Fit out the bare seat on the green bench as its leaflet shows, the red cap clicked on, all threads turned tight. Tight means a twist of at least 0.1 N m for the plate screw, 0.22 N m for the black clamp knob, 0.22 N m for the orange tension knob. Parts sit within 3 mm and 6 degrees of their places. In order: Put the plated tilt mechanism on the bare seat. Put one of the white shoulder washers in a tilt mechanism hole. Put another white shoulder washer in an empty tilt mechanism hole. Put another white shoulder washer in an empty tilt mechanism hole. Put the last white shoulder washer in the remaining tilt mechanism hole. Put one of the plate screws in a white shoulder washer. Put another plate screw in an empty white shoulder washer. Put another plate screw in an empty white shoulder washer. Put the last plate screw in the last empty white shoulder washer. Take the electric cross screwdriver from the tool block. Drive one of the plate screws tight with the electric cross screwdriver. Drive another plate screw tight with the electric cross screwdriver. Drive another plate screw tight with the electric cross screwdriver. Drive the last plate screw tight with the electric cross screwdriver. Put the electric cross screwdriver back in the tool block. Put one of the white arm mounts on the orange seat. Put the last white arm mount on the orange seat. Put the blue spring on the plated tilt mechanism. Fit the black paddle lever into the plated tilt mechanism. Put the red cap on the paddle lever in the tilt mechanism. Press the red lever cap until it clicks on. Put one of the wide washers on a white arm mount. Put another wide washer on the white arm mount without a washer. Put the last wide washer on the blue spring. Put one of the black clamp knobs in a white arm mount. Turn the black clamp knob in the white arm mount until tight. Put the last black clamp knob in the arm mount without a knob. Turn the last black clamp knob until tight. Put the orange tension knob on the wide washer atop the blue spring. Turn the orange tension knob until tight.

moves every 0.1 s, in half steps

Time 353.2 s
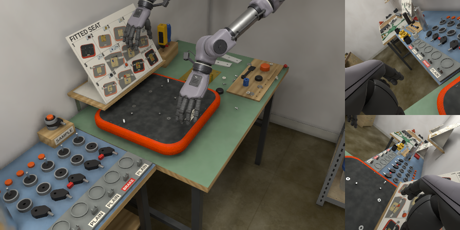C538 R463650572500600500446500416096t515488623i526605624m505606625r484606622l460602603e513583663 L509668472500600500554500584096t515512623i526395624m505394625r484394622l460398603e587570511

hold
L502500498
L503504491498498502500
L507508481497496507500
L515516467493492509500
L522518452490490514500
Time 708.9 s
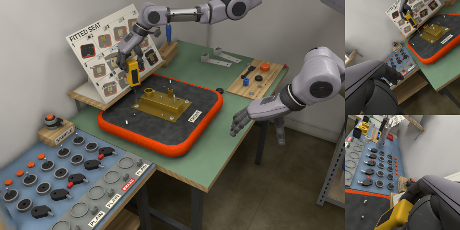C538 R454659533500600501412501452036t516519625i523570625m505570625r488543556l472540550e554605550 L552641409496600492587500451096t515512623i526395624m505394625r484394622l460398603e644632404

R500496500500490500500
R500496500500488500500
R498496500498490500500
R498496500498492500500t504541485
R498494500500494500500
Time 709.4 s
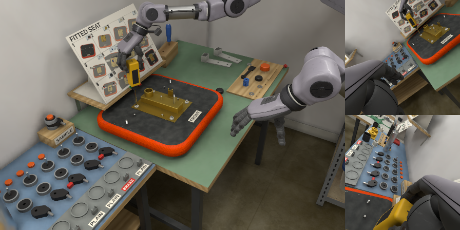C538 R454659533500600501418500443035t519519625i523570625m505569625r488543556l472540550e553603551 L552641409496600492587500451096t515512623i526395624m505394625r484394622l460398603e644632404

R498494500500494500500t502541485i499480494
R498490500
R498488500
R502482498t501541485i499480494
R504472497500496500500
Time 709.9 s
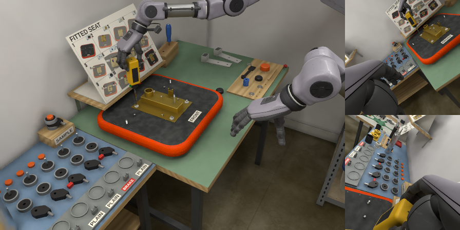C538 R454656533500600501419500441035t518519625i523570625m505569625r488543556l472540550e552602552 L552641409496600492587500451096t515512623i526395624m505394625r484394622l460398603e644632404

R515470491500488500500
R529472483500480500500
R546480474500472500500
R552486471500466500500
R552490471500464498500
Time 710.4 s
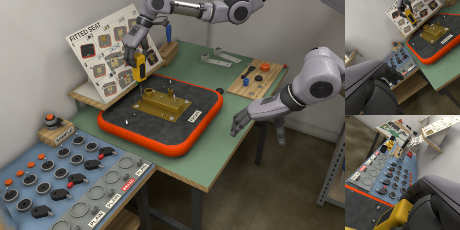C538 R463650528499600501433500426036t517519625i523570625m505569625r488543556l472540550e557611551 L552641409496600492587500451096t515512623i526395624m505394625r484394622l460398603e644632404

R552492471500464498500
R552496471500464498500
R555498468498464498500t502540485i499481494
R553498468498464498500
R553502468500464498500
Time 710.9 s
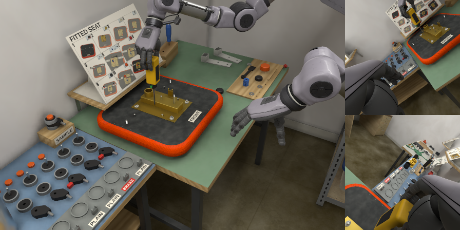C538 R477649520499600500461500408036t515519624i523570625m505570625r488543556l472540550e562617549 L552641409496600492587500451096t515512623i526395624m505394625r484394622l460398603e644632404

R553504468500464498500
R551506469500464498500
R546506474500468498500
R539508479500474498500
R526508485500482500500
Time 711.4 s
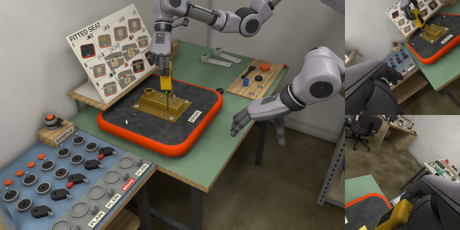C538 R490651512500600500490500401036t515519624i523570625m505570625r488543556l472540550e567621545 L552641409496600492587500451096t515512623i526395624m505394625r484394622l460398603e644632404

R515510491500490500500
R507506495500494500500
R504502497
R502500498500498498500
hold
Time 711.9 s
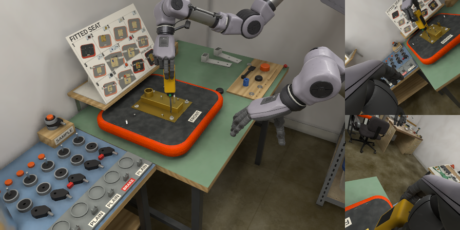C538 R493653511500600500496500400036t515519624i523570625m505570625r488543556l472540550e568622544 L552641409496600492587500451096t515512623i526395624m505394625r484394622l460398603e644632404

R498498500500500500500
hold
hold
hold
R502502498500500502500
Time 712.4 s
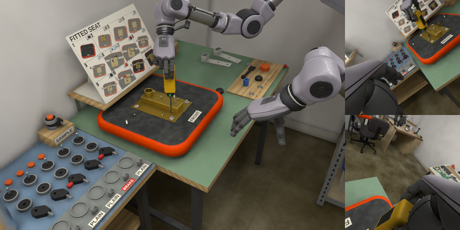C538 R493653511500600500496500400036t515519624i523570625m505570625r488543556l472540550e568622544 L552641409496600492587500451096t515512623i526395624m505394625r484394622l460398603e644632404

R504508497
R503512495502500502500
R501512496
R500510498
R500508502
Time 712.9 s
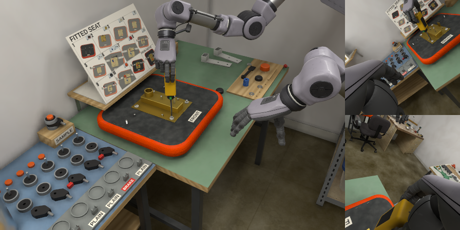C538 R493656510499600501496501400036t515519624i523570625m505570625r488543556l472540550e569623544 L552641409496600492587500451096t515512623i526395624m505394625r484394622l460398603e644632404

R500504502
R498504500
R498504500
R500506500
R502508500
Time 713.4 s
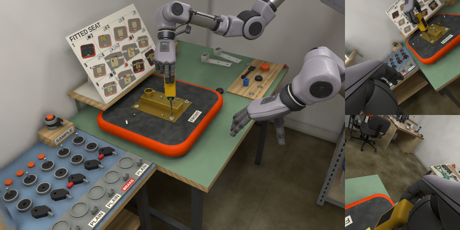C538 R493657510498600501496501400036t515519624i523570625m505570625r488543556l472540550e569623544 L552641409496600492587500451096t515512623i526395624m505394625r484394622l460398603e644632404

R502508500
R502510500
hold
hold
hold
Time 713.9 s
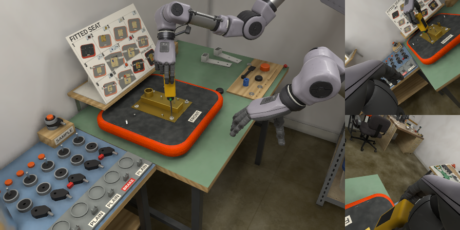C538 R493658510498600501496501400036t514519624i523570625m505570625r488543556l472540550e569623544 L552641409496600492587500451096t515512623i526395624m505394625r484394622l460398603e644632404

hold
hold
R502508502
hold
hold
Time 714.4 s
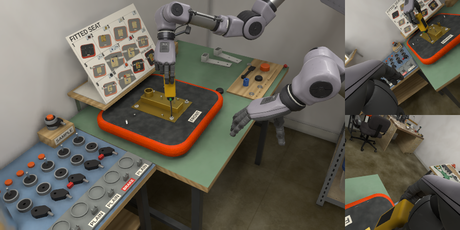C538 R493658510498600501496501400036t514519624i523570625m505570625r488543556l472540550e569623544 L552641409496600492587500451096t515512623i526395624m505394625r484394622l460398603e644632404

hold
R502510502
hold
hold
Rt506540485i499481494
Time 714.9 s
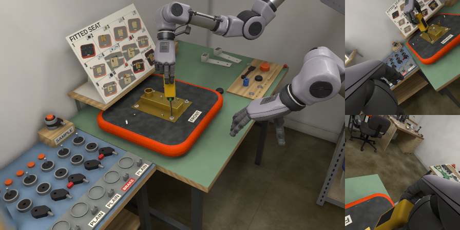C538 R493658510498600501496501400036t514519624i523570625m505570625r488543556l472540550e569623544 L552641409496600492587500451096t515512623i526395624m505394625r484394622l460398603e644632404

hold
R504510499
hold
hold
hold
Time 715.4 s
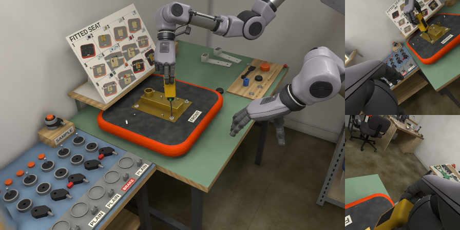C538 R493658510498600501496501400036t515519624i523570625m505570625r488543556l472540550e569623544 L552641409496600492587500451096t515512623i526395624m505394625r484394622l460398603e644632404

hold
R502510502
hold
hold
R504510501
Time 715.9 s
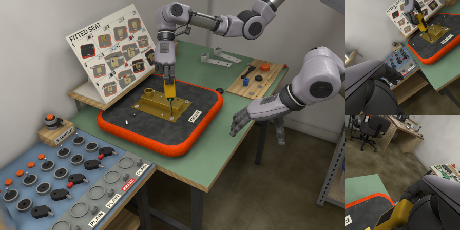C538 R493658510498600501496501400036t515519624i523570625m505570625r488543556l472540550e569623544 L552641409496600492587500451096t515512623i526395624m505394625r484394622l460398603e644632404

hold
hold
hold
hold
hold
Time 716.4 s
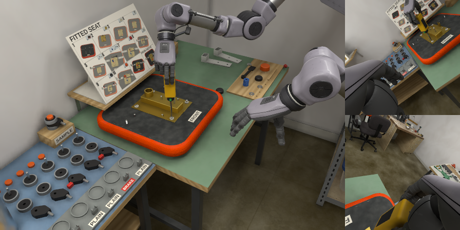C538 R493658510498600501496501400036t515519624i523570625m505570625r488543556l472540550e569623544 L552641409496600492587500451096t515512623i526395624m505394625r484394622l460398603e644632404

R504510501
hold
hold
R502510500
hold
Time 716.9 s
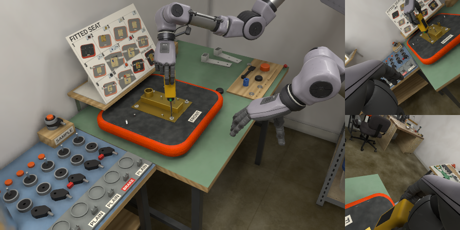C538 R493659510498600501496501400036t515519624i523570625m505570625r488543556l472540550e569623544 L552641409496600492587500451096t515512623i526395624m505394625r484394622l460398603e644632404

hold
R504510501
hold
hold
hold
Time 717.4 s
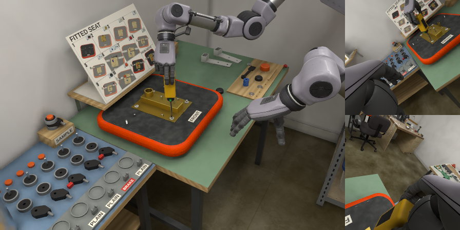C538 R493659510498600501496501400036t515519624i523570625m505570625r488543556l472540550e569623544 L552641409496600492587500451096t515512623i526395624m505394625r484394622l460398603e644632404

hold
hold
hold
hold
hold
